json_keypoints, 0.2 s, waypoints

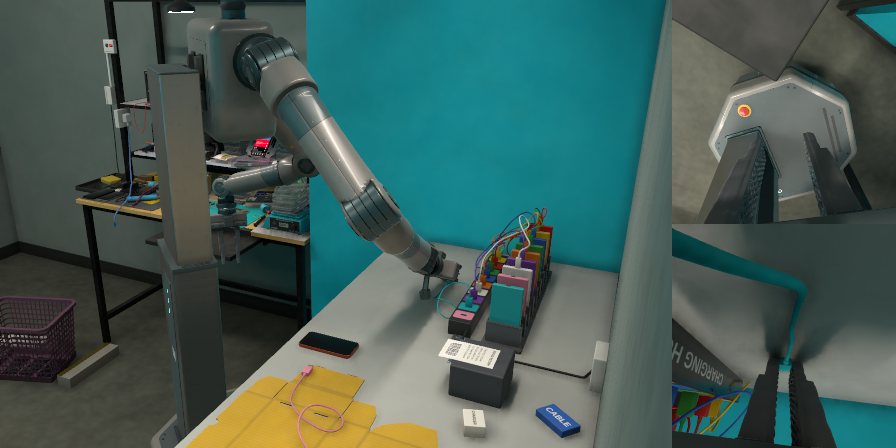R 571 -286 837, 68 47 -56, -57 82 0, 12. L 85 328 736, -4 -23 -97, 99 -16 0, 40. Base. Camera -393 -1644 1605, 38 86 -35, 91 -41 0
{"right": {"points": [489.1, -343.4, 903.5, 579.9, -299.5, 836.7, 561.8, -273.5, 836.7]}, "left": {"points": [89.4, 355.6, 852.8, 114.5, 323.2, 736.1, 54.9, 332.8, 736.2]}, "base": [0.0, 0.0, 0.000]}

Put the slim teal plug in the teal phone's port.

{"right": {"points": [488.5, -347.1, 938.4, 575.7, -297.8, 871.7, 564.2, -281.4, 871.7]}, "left": {"points": [88.8, 356.1, 852.7, 114.4, 323.3, 736.2, 54.9, 333.4, 735.9]}, "base": [-0.1, -0.1, 0.000]}
